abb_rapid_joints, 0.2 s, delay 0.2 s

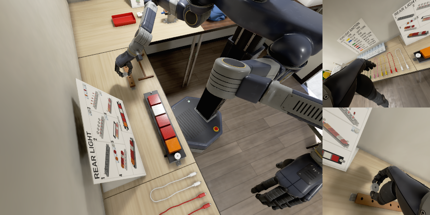R joints 76 83 -102 117 41 -69 84, 458 -313 89, 6 8 -99, 87 -50 1, 20, tips 15 28 124, 24 63 125, 6 64 125, -10 43 56, -22 42 51. L joints -5 110 74 101 -75 -106 -92, 401 437 299, 0 0 -100, -100 0 0, 96, tips 15 12 123, 21 -106 124, 4 -106 125, -13 -107 122, -28 -104 102. Torso joints 540. Base. Camera 693 272 792, -33 -36 -87, -79 61 4
T_ROB_R: MoveAbsJ [75.8,83.0,-102.2,117.5,41.3,-69.3,84.5], vmax, fine, tool0;
T_ROB_R: g_MoveTo 20.0;
T_ROB_R: Set_thumb [15.1,28.5,124.1];
T_ROB_R: Set_index [23.6,63.2,124.8];
T_ROB_R: Set_middle [5.6,63.9,125.4];
T_ROB_R: Set_ring [-10.0,43.4,55.7];
T_ROB_R: Set_little [-21.8,41.9,51.1];
T_ROB_L: MoveAbsJ [-5.0,109.7,73.7,101.3,-75.2,-105.6,-92.4], vmax, fine, tool0;
T_ROB_L: g_MoveTo 96.0;
T_ROB_L: Set_thumb [15.1,12.0,123.1];
T_ROB_L: Set_index [21.1,-105.7,124.2];
T_ROB_L: Set_middle [4.0,-106.2,125.3];
T_ROB_L: Set_ring [-12.5,-106.9,121.5];
T_ROB_L: Set_little [-28.1,-104.4,102.2];
Set_torso [540.4];
Set_base [0.0,0.0,0.0];

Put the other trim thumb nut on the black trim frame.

T_ROB_R: MoveAbsJ [69.1,81.6,-104.8,126.5,37.6,-71.4,86.1], vmax, fine, tool0;
T_ROB_R: g_MoveTo 5.5;
T_ROB_R: Set_thumb [15.6,45.5,119.1];
T_ROB_R: Set_index [22.6,56.9,122.9];
T_ROB_R: Set_middle [5.4,54.1,121.5];
T_ROB_R: Set_ring [-10.3,42.8,55.8];
T_ROB_R: Set_little [-21.2,41.1,51.8];
T_ROB_L: MoveAbsJ [-5.0,109.7,73.8,101.4,-75.1,-105.6,-92.5], vmax, fine, tool0;
